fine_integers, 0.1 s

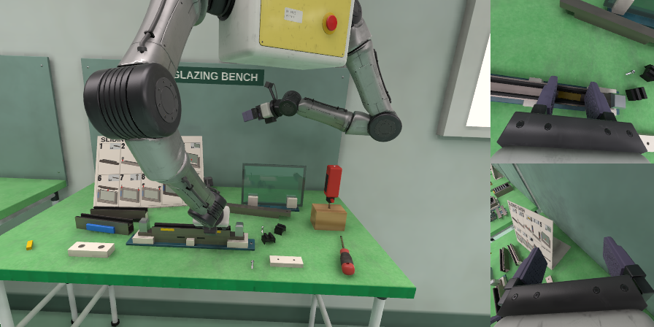R 329 -116 366, 85 40 -34, 42 -91 0, 94. L 63 164 73, 66 -39 -64, -51 -86 0, 47. Base. Camera -591 440 455, 84 -48 -26, -49 -87 4
32888,-11589,36601,-23307,-5169,-16346,9400,6312,16430,7338,25687,-6985,11987,4704,0,0,0

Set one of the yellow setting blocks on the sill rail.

32878,-11583,36603,-23308,-5168,-16345,9400,6075,16680,8324,25719,-6939,12004,4700,3,1,4
